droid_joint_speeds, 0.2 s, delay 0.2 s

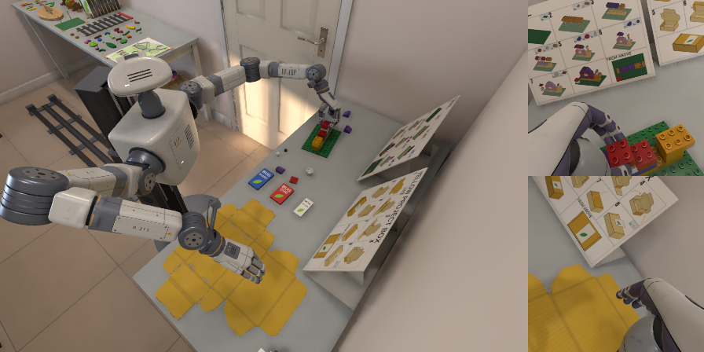R joints 0 137 -12 124 102 -24 38, 463 -377 131, 0 0 -100, 100 0 0, 96, tips 15 -12 123, 21 106 124, 4 106 125, -13 107 122, -28 104 102. L joints 80 61 -70 76 103 -63 2, 641 348 93, -9 -35 -93, -97 26 0, 26, tips 15 -26 124, 23 -66 125, 6 -67 125, -10 -42 56, -22 -41 52. Torso joints 500. Base. Camera 614 -660 930, -16 61 -78, 97 24 -2

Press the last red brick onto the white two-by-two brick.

[-0.01, 0.00, 0.01, 0.00, 0.00, 0.00, 0.00, 0.00, 0.000, 0.000, 0.000, 0.000, 0.000, 0.000, 0.000, 0.000, 0.000, 0.000, 0.000, 0.000, 0.000, 0.000, 0.000, -0.01, -0.01, 0.00, -0.03, 0.01, 0.01, -0.03, 0.89, 0.000, 0.000, 0.000, 0.000, 0.000, 0.000, 0.000, 0.000, 0.000, 0.000, 0.000, 0.000, 0.000, 0.000, 0.000, 0.000, 0.000, 0.000, 0.00]
